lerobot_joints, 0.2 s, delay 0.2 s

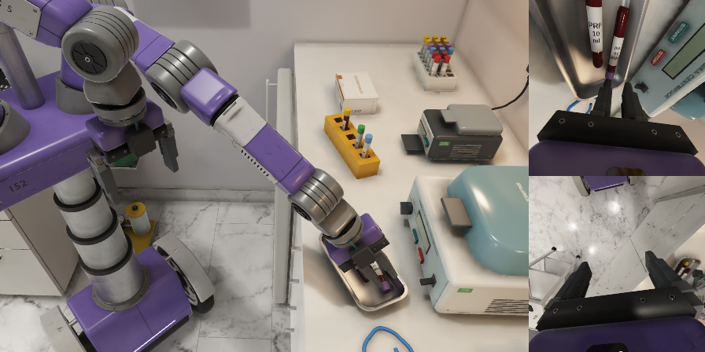R joints -37 37 -9 96 -14 58 38, 429 27 269, 0 0 -100, 0 100 0, 94. L joints -5 85 -44 41 0 23 -25, 741 299 58, 54 33 -78, 35 75 56, 21. Torso joints 388. Camera 898 -142 714, -53 49 -69, 68 73 -1
{"right_j1.pos": -37.2, "right_j2.pos": 37.1, "right_j3.pos": -9.2, "right_j4.pos": 96.4, "right_j5.pos": -14.0, "right_j6.pos": 57.7, "right_j7.pos": 38.0, "right_grip.pos": 100, "left_j1.pos": -4.8, "left_j2.pos": 85.2, "left_j3.pos": -43.6, "left_j4.pos": 41.0, "left_j5.pos": 0.3, "left_j6.pos": 23.3, "left_j7.pos": -24.5, "left_grip.pos": 22, "t1.pos": 388.2}

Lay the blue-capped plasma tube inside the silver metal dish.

{"right_j1.pos": -37.2, "right_j2.pos": 37.1, "right_j3.pos": -9.2, "right_j4.pos": 96.4, "right_j5.pos": -14.1, "right_j6.pos": 57.6, "right_j7.pos": 38.0, "right_grip.pos": 100, "left_j1.pos": -5.1, "left_j2.pos": 66.8, "left_j3.pos": -35.9, "left_j4.pos": 59.4, "left_j5.pos": 5.3, "left_j6.pos": 20.7, "left_j7.pos": -37.5, "left_grip.pos": 40, "t1.pos": 388.5}
